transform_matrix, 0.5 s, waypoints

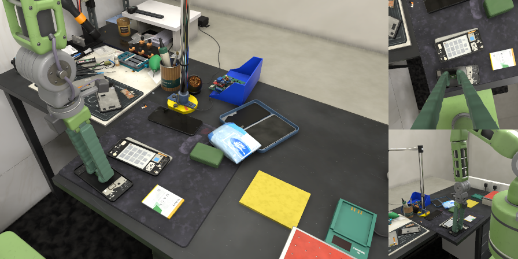R 477 -13 787, 13 -1 -99, -8 -100 0, 24. Camera 169 -486 1387, 63 39 -67, 54 -84 2
matrix: 0.988 -0.079 0.133 0.477 -0.078 -0.997 -0.010 -0.013 0.133 0.000 -0.991 0.787; gripper: 0.024

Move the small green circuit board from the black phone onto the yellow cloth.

matrix: 0.988 -0.078 0.133 0.477 -0.077 -0.997 -0.010 -0.013 0.133 0.000 -0.991 0.789; gripper: 0.014
